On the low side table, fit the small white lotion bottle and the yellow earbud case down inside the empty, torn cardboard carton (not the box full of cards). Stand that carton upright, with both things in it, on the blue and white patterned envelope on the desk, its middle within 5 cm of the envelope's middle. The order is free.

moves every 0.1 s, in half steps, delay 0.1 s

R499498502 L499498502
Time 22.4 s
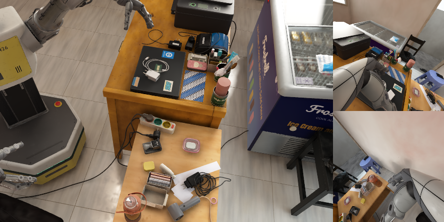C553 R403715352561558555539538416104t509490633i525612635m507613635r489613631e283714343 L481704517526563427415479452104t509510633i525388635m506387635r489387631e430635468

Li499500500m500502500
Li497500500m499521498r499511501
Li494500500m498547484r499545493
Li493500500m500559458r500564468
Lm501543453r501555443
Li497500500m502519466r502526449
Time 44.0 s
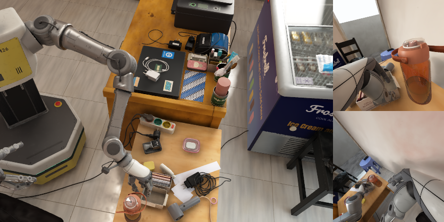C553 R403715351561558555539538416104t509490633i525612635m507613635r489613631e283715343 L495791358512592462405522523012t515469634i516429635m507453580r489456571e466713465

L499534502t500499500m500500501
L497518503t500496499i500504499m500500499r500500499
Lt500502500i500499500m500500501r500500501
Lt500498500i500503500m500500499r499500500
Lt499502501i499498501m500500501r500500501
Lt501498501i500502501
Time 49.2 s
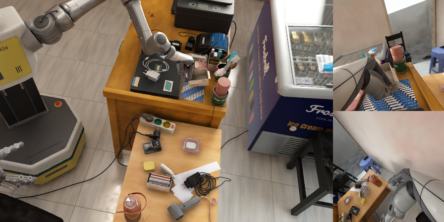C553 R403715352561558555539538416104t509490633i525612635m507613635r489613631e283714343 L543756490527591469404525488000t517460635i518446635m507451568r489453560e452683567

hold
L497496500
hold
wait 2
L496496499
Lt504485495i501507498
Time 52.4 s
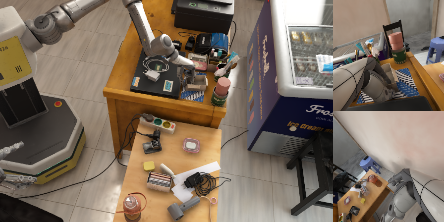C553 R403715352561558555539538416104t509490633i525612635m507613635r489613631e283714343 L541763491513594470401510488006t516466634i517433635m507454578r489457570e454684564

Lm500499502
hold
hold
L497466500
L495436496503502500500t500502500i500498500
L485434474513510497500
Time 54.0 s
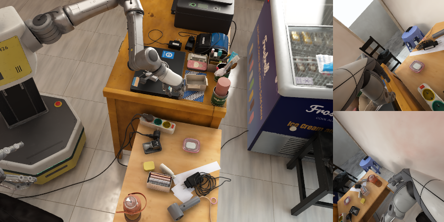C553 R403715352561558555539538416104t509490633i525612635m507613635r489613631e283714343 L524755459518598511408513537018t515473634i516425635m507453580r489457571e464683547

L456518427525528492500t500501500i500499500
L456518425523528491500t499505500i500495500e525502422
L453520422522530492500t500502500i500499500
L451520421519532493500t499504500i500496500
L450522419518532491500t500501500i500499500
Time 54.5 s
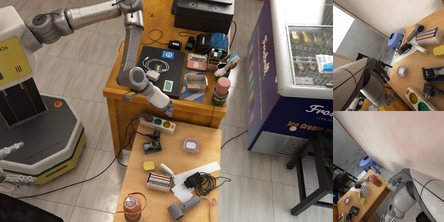C553 R403715352561558555539538416104t509490633i525612635m507613635r489613631e283714343 L513761439530592527423507563024t514477634i516421635m507453580r489457571e471684528

L450522417516532490500t499504500i500495500e512510416
L447524414513534490500t499506500i500494500e508508415
L446522411510534491500t499506500i500494500
L447524414508536491500
L450532417506536489500
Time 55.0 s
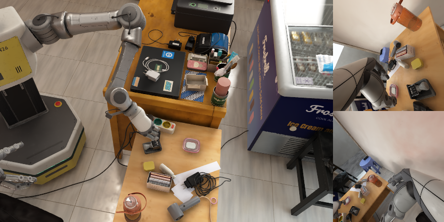C553 R403715351561558555539538416104t509490633i525612635m507613635r489613631e283714343 L498768413549584525449503586035t513484634i516414635m507453580r489457571e474688503

L457542420506536489500
L466556428508536491500e498538433
L479568438505534491500e498544443
L495570462504528493500e500548466
L510564485501520496500e502546486
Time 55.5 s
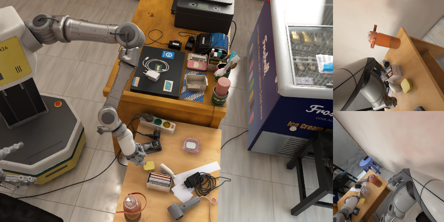C553 R403715351561558555539538416104t509490633i525612635m507613635r489613631e283714343 L491782395561578515476501597035t513485634i516414635m507453580r489457571e474696489

L510538498
L505512504500502500500
hold
hold
hold
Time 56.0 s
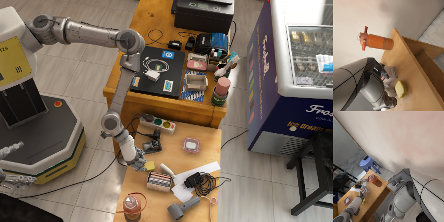C553 R403715351561558555539538416104t509490633i525612635m507613635r489613631e283714343 L493789394563577511482500598035t513485634i516414635m507453580r489457571e474702487

hold
L500498503
hold
L502498501
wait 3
L507524504t500499500i500501500
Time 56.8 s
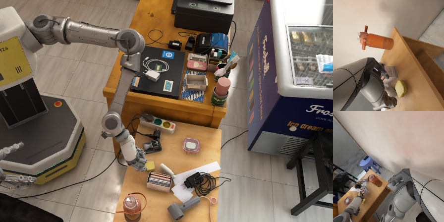C553 R403715351561558555539538416104t509490633i525612635m507613635r489613631e283714343 L494789394563577511482500598035t513485634i516414635m507453580r489457571e474702487

L515550504t501498500i500502500
L513554503t500495500i500503500
L504542501t500491499i500507499m500500498r500500498
L500522500t500501500i500501500m499500500r499500500
Lt500502500m500500501r500500501
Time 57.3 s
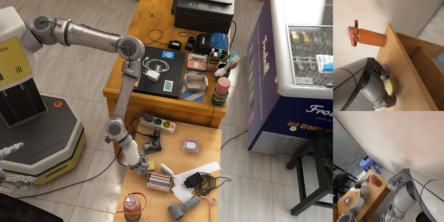C553 R403715351561558555539538416104t509490633i525612635m507613635r489613631e283714343 L496800395563577512482500598027t514479634i516418635m507453579r489457570e474709486

L499498502r500500501
Lt500499500i500502500
Lt501495500i500506500
Lt501492500i500509500
Lt502490500i500505500
Lt500501500i500501500
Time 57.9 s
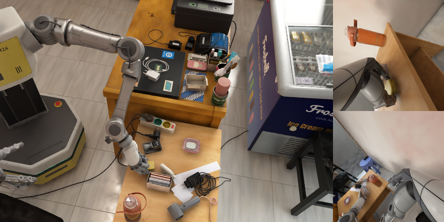C553 R403715351561558555539538416104t509490633i525612635m507613635r489613631e283714343 L496800395563577511482500598024t514477634i516422636m507453581r489457571e474710486

Lt500498499i501505499m500500499
Lt500494498i501510498m500500496r500500497
Lt500489498i501512498
Lt501489498i501510498m500500496r500500497
Lt501488498i501510498m500500497r500500497
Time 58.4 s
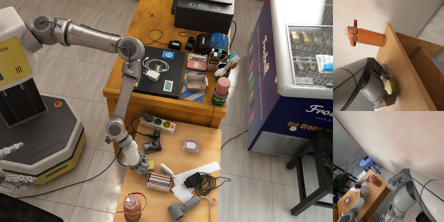C553 R403715351561558555539538416104t509490633i525612635m507613635r489613631e283714343 L496800395563577511482500598023t514477634i517424635m507453577r489457569e474710486

Lt501488498m500500497r500500497
Lt501488498i501511498m500500497r500500497
Lt501488498m500500497r500499497
Lt501489498m500500497r500499497
Lt500489498m500500497r500499497
L497498500t500489498m500500497r500499497
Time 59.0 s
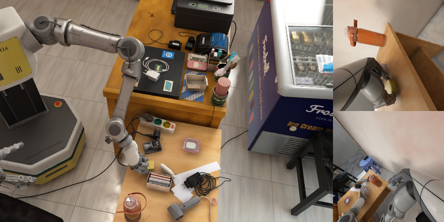C553 R403715351561558555539538416104t509490633i525612635m507613635r489613631e283714343 L496800395563577511482500598023t514477634i517424635m507453571r489456563e474710486

Lt500489498m500499497
Lt500489498r500499499
Lt500489498r500498499
Lt500489498
Lt500489498
L499480502t500489498e500486497
L499450502t500489498e500462503
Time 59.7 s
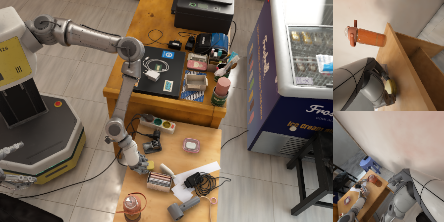C553 R403715351561558555539538416104t509490633i525612635m507613635r489613631e283714343 L496800395563577511482500598023t514477634i517424635m507452568r489453560e474709486

L502422507500496500500t500489498e501448514
L508406515499492502500t500489498e501440524
L517398527497484503500t500489498e498436527
L525402542497476503500t500489498e498440534
L532418552497470503500t500489498e498452537
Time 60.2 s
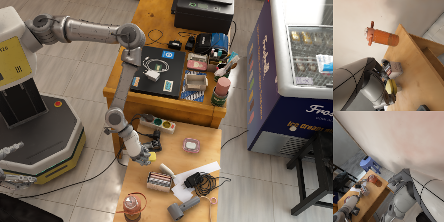C553 R403715352561558555539538416104t509490633i525612635m507613635r489613631e283714343 L499778399561578515474501597023t514477634i517424635m507452568r489453560e474693494

L537434559498466506500t500489498e498462537
L540448564498464506500t500489498e498472534
L540462567496462505500t500489498e497478529
L542470566496462505500t500489498
L542476566496462505500t500489498
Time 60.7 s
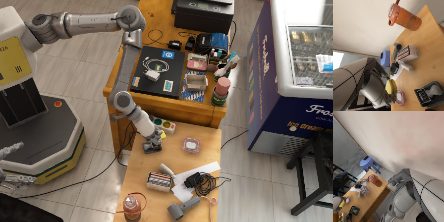C553 R403715352561558555539538416104t509490633i525612635m507613635r489613631e283714343 L508764414551581529448502585023t514477634i517424635m507452568r489453560e473686503

L540478567496462505500t500489498
L540480567496464505500t500489498
L543480567495464503500t500489498
L542480569495464503500t500489498e495488525
L541480570493464505500t500489498
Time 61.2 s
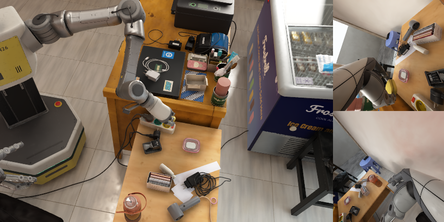C553 R403715352561558555539538416104t509490633i525612635m507613635r489613631e283714343 L519759433534585539422503562023t514477634i517424635m507452568r489453560e473684513

L542476569492464504500t500489498
L542478569490464502500t500489498
L541478570490466502500t500489498
L541478573489466501500t500489498
L541478570489466501500t500489498
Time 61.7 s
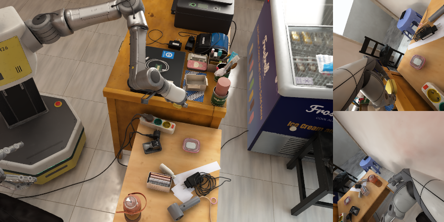C553 R403715352561558555539538416104t509490633i525612635m507613635r489613631e283714343 L530754452517590541406503533023t514477634i517424635m507452568r489453560e471682523

L541478570489466501500t500489498
L539478572487466500500t500489498e494494523
L539480572486466498500t500489498e492492522
L539480569486466498500t500489498
L539482569487466500500t500489498
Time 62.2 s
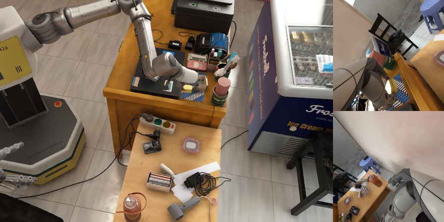C553 R403715352561558555539538416104t509490633i525612635m507613635r489613631e283714343 L541749471504595532400504500023t514477634i517424635m507452568r489453560e469681532

L538486568487466500500t500489498
L533490564486468498500t500489498
L530494558486468498500t500489498
L524504549487470500500t500489498
L517514532490474500500t500489498
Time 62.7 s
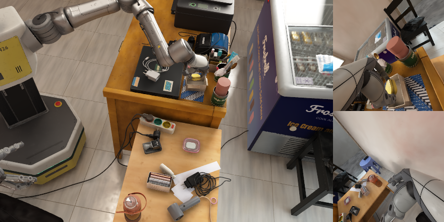C553 R403715352561558555539538416104t509490633i525612635m507613635r489613631e283714343 L551747488495598518405501468023t514477634i517424635m507452568r489453560e468682537

L509512518494482498500t500489498
Lt500489498
L496498502t500489498
Lt500489498
Lt500489498
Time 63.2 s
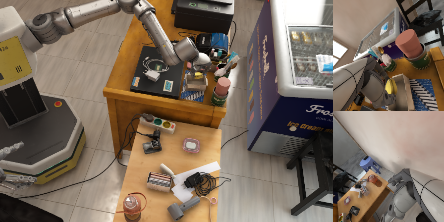C553 R403715352561558555539538416104t509490633i525612635m507613635r489613631e283714343 L554750493494599512410500456023t514477634i517424635m507452568r489453560e468683536

Lt500489498
Lt500489498
Lt500489498
Lt500489498
Lt500489498
Lt500489498
Lt500489498
L496498499t500489498
L493514499500502500500t499489498
L490532500500506500500t499489498
L492538501t499489498
L496534502t499489498
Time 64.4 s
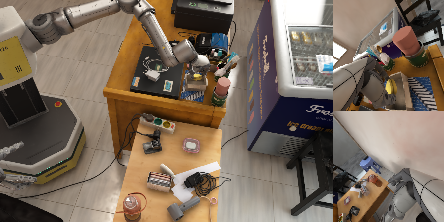C553 R403715352561558555539538416104t509490633i525612635m507613635r489613631e283714343 L553754492494599513409500458023t514477634i517424635m507452568r489453560e468684537

L497530500t499489498
L497528500t500492499i501508499
L497516500t500497500i500503500
Lt500501500i500499500e502494488
hold
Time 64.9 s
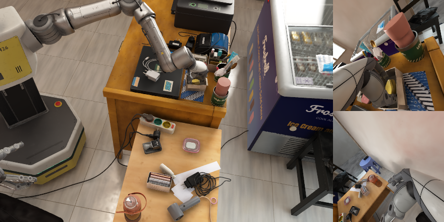C553 R403715352561558555539538416104t509490633i525612635m507613635r489613631e283714343 L553762493494599513409500458024t514477634i517423636m507452568r489453560e469686536

Lt500501500i500499500
Lt500501500i500499500
Lt500502500i500498500
hold
Li500498500m500501502r500501502
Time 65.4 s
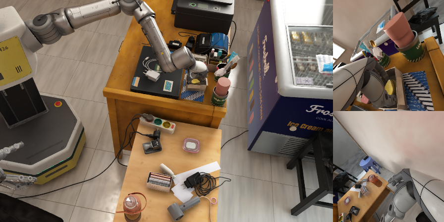C553 R403715352561558555539538416104t509490633i525612635m507613635r489613631e283714343 L552762492494599513409500458027t514479634i516421636m507452568r489453560e469685536

Li500498500m500501506r500503506
Lm500502508r500503507
Lm500501508r500502507
Lm500500506r500501505
Lr500500504
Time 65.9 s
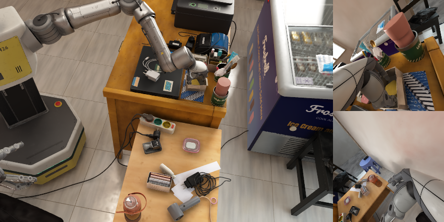C553 R403715352561558555539538416104t509490633i525612635m507613635r489613631e283714343 L552762493494599513409500458028t513480634i516418636m507454576r489456567e469685536

Lm500499502
L497492500
L497466500
L497440497500502500500t500499500
L490438481504514498500
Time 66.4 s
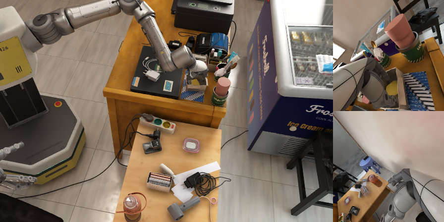C553 R403715352561558555539538416104t509490633i525612635m507613635r489613631e283714343 L553758492494599513409500458029t513481634i516418636m507453580r489456571e468683537

L481450466508526496500i500501500
L478470458510532498500
L477484455511536499500t500499500
L476494454511536499500
L476500454510536498500t500499500i500501500
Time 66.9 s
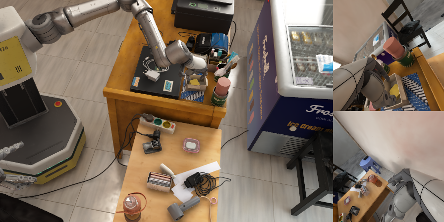C553 R403715352561558555539538416104t509490633i525612635m507613635r489613631e283714343 L548749483501598522401504484027t514479634i516419636m507453580r489456571e467682538

L476504457510536498500
L476504457510534498500t500499500i500501500
L476506457510534498500
L476508457511536496500t500499500i500501500
L476508457508536496500t500499500
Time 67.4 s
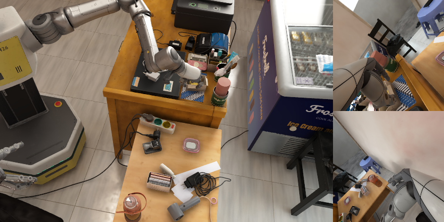C553 R403715352561558555539538416104t509490633i525612635m507613635r489613631e283714343 L543750472510595529401506515026t514479634i516420636m507453580r489456571e468682537

L476508457508534496500i500501500
L473508457510534498500t500497499i500504499e503496487
L475508455510536498500t500499500i500501500
L475508455508536496500
L476510457508536496500
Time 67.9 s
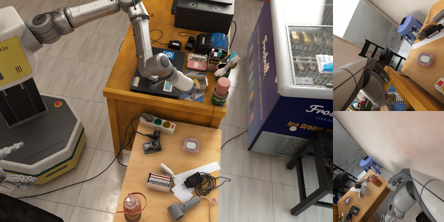C553 R403715352561558555539538416104t509490633i525612635m507613635r489613631e283714343 L538753460524591532412506547022t514476634i517423635m507453580r489456571e468682535

L475510455505536497500
L475510455505536497500t500499500i500501500
L475508458505536497500
L475508455505536497500
L475510455505536497500
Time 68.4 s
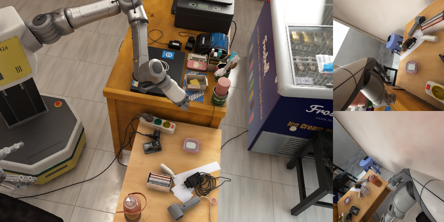C553 R403715352561558555539538416104t509490633i525612635m507613635r489613631e283714343 L532756448538588528433505574023t514477634i517422636m507453580r489456571e469684533

L475510455504536495500
L475508455504536495500e504500483
L475508455504538495500e504500483
L475508455501538496500e506504484
L475510455500536497500
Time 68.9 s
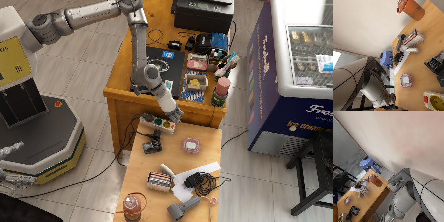C553 R403715352561558555539538416104t509490633i525612635m507613635r489613631e283714343 L526759435550585517463502593023t514476634i517422636m507453580r489456571e470684530

L476510457500536497500
L476512457501536496500
L475512455501536496500
L476510454500538497500
L477512455498538496500
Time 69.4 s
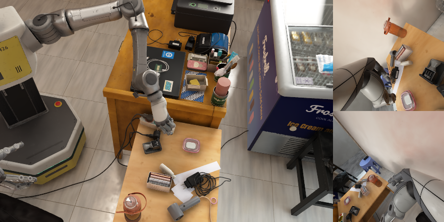C553 R403715352561558555539538416104t509490633i525612635m507613635r489613631e283714343 L520763421556583500497502600023t514476634i517422636m507453580r489456571e472686525

L477514455498536496500
L479516457500536497500
L480518455500538497500
L485522456498538496500
L487526456498536496500
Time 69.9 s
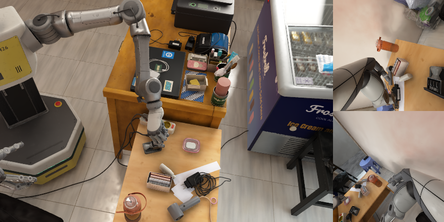C553 R403715352561558555539538416104t509490633i525612635m507613635r489613631e283714343 L514768407555581478535501593023t514476634i517422636m507453580r489456571e474688515

L490536458500536497500
L496542461500536497500
L504546467500530497500
L508546475500522497500
L505530488498512499500
